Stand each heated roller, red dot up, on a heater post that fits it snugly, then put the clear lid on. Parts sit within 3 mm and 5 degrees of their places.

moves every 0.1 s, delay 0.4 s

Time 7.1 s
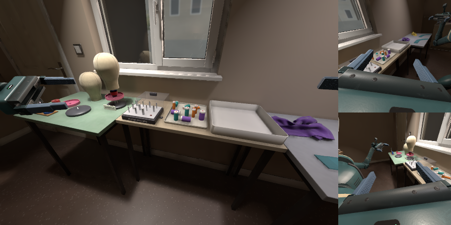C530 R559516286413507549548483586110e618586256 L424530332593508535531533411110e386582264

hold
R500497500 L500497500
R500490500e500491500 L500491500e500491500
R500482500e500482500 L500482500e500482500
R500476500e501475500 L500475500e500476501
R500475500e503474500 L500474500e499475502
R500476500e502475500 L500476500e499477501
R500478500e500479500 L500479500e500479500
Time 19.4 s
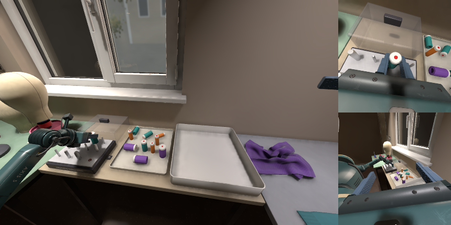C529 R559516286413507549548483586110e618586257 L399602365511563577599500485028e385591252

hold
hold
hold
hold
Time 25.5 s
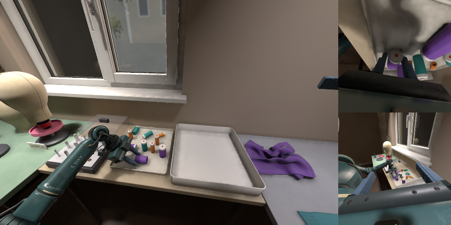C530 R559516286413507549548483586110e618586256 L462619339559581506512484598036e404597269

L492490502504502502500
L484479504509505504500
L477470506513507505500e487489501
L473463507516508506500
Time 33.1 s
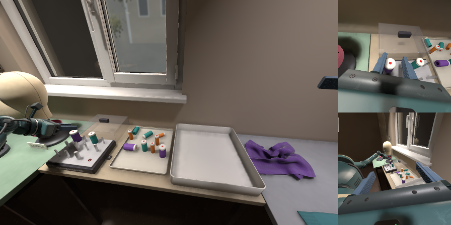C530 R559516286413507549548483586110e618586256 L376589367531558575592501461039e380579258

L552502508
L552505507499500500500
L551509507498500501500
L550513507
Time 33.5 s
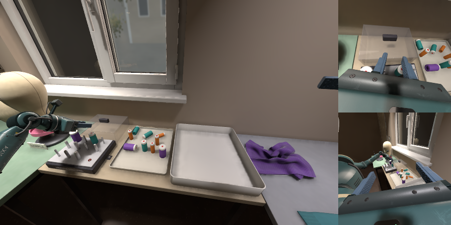C530 R559516286413507549548483586110e618586256 L396588370531560574592501461039e383582260

L549516508498500500500
L547518507498500500500
L543516506
L532511504
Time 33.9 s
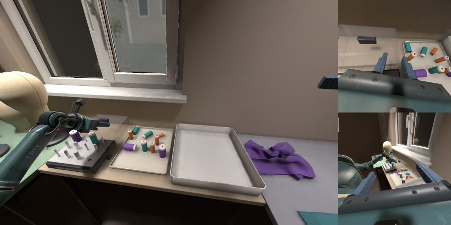C530 R559516286413507549548483586110e618586256 L417590373530562572592500461039e389586265

L518506502499500500500
L507502501
hold
hold
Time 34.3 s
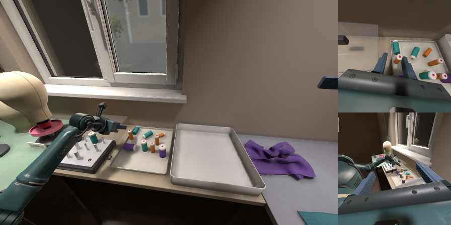C530 R559516286413507549548483586110e618586256 L437597376530564571592500462039e398589271

hold
hold
hold
L499500500
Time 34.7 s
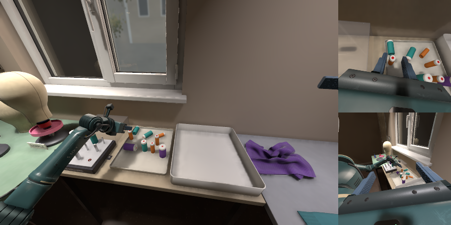C530 R559516286413507549548483586110e618586256 L442598376530564571592500462039e400590273

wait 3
L500503501
L500506502
L502515504e507507499
L503522506
L503526508
L503524508
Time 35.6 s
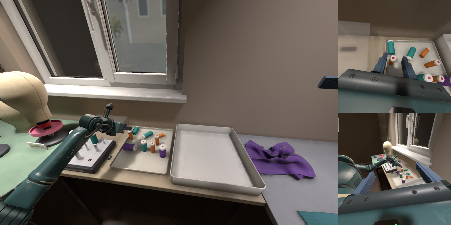C530 R559516286413507549548483586110e618586256 L441599377530564571592500462039e400590272

L502518506
L501510503
hold
L500501500
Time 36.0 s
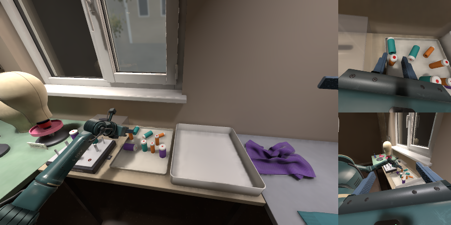C530 R559516286413507549548483586110e618586256 L442607379530564570592500462039e403593272

L500500500500499500461
hold
L501500500
hold
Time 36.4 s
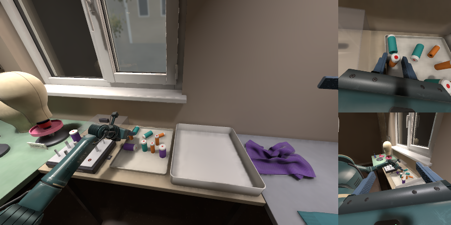C530 R559516286413507549548483586110e618586256 L443612381530564571592500462039e405594272

hold
hold
hold
hold
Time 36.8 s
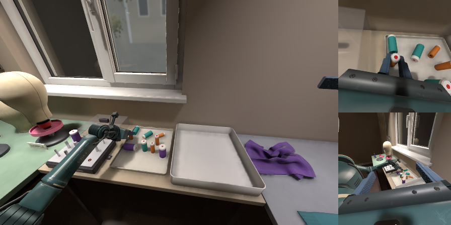C530 R559516286413507549548483586110e618586256 L443612381529564571593500462022e405594272

hold
L500501500
hold
L501501500
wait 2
L500498500
L500493500
L497481498
L493472495500498500500
L484466487500496500500
L475466479500495500500
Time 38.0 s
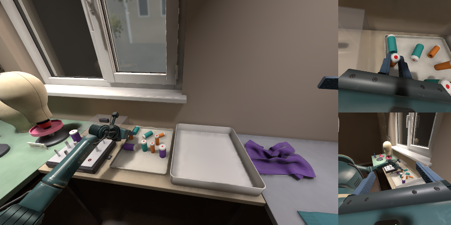C530 R559516286413507549548483586110e618586256 L443611381529564571593500462021e405594272

L468468473500493500500
L466470471500492500500
L465471470500492500500
L464473469500493500500
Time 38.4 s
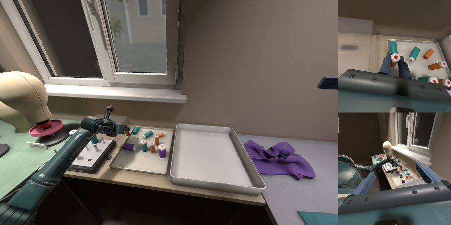C530 R559516286413507549548483586110e618586256 L438600377526564572594500466021e401592272

L464480469500493500500e478494473
L465488470500492500500
L474495478500494500500
L485499487500497500500
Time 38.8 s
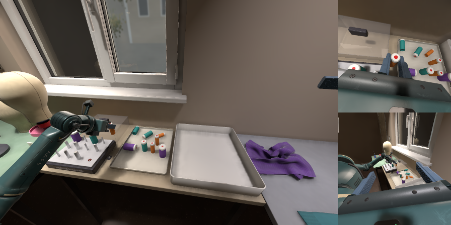C530 R559516286413507549548483586110e618586256 L424587365518564574597500476021e391588264

L494500495
hold
L500500500
hold
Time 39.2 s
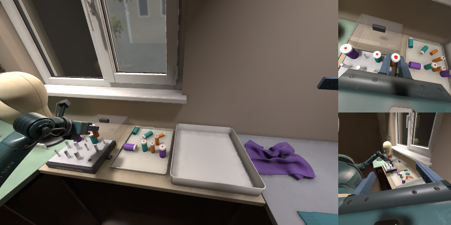C530 R559516286413507549548483586110e618586256 L412583354512564576599500485021e382586253

L501501501
L501501506
L502502512
L503506517
L503509519
L502513515499500500500
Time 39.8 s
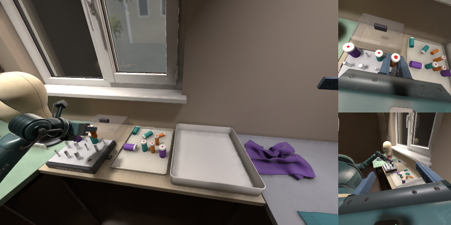C530 R559516286413507549548483586110e618586256 L411583353511564576599500485021e381586252

L501514509
L500516503
L500516501
L500517500
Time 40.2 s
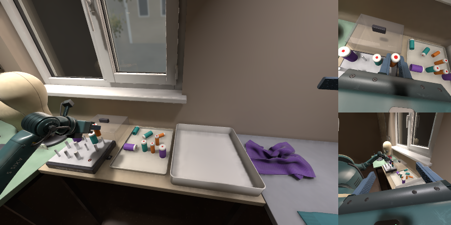C530 R559516286413507549548483586110e618586256 L412585360511564576599500485021e384587256

L500519500
L500522500
L500526500
L500525501
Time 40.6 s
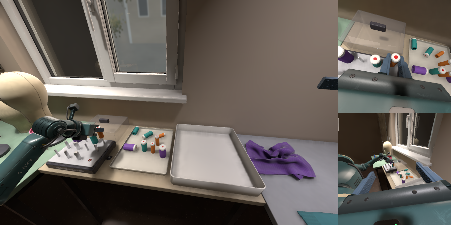C530 R559516286413507549548483586110e618586256 L412591362512565575599500485021e386589256

L500523502
L500517502
hold
L500509501
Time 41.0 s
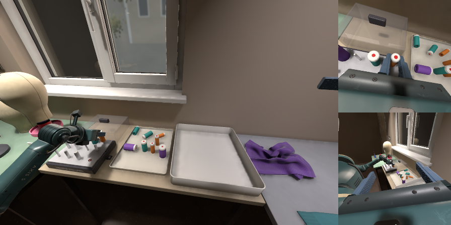C530 R559516286413507549548483586110e618586256 L412599362512564576599499485021e386591254

L500505500498500500510
L500504499498500500507
L500503499
hold
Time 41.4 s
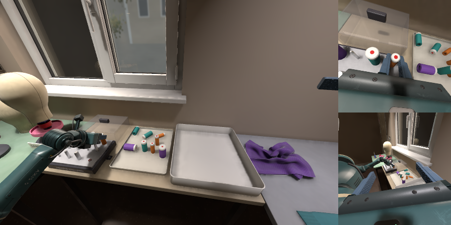C529 R559516286413507549548483586110e617587257 L412603363512563576599500485021e387593253

hold
hold
hold
hold
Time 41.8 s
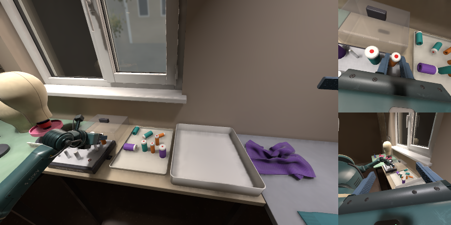C530 R559516286413507549548483586110e618586256 L412603362512565575599499485028e387593252

L500495500
L500487500
L501471500
L503459500
L512460499500503500500
L524469497500506500513
